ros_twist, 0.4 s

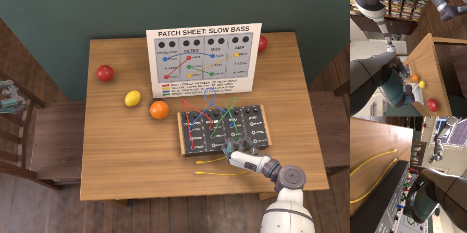R 675 -591 107, 85 27 -45, -28 96 4, 0, tips 26 43 133, 27 67 136, 9 56 78. L 647 152 250, 58 -50 -64, 65 76 0, 12, tips 24 -35 133, 26 -81 135, 9 -55 93. Base. Camera 332 -433 1154, 34 7 -94, 19 -98 0

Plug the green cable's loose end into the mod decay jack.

right_twist: {linear: {x: 0.001, y: -0.003, z: -0.017}, angular: {x: 0.01, y: -0.18, z: 0.01}}
right_gripper: {position: 0.000}
right_thumb: {thumb_x: 0.000, thumb_y: 0.000, thumb_z: 0.000}
right_index: {index_x: 0.000, index_y: 0.000, index_z: 0.000}
right_middle: {middle_x: 0.000, middle_y: 0.000, middle_z: 0.000}
left_twist: {linear: {x: 0.000, y: 0.000, z: 0.000}, angular: {x: 0.00, y: 0.00, z: 0.00}}
left_gripper: {position: 0.012}
left_thumb: {thumb_x: 0.000, thumb_y: 0.000, thumb_z: 0.000}
left_index: {index_x: 0.000, index_y: 0.000, index_z: 0.000}
left_middle: {middle_x: 0.000, middle_y: 0.000, middle_z: 0.000}
cmd_vel: {linear: {x: 0.000, y: 0.000}, angular: {z: 0.000}}
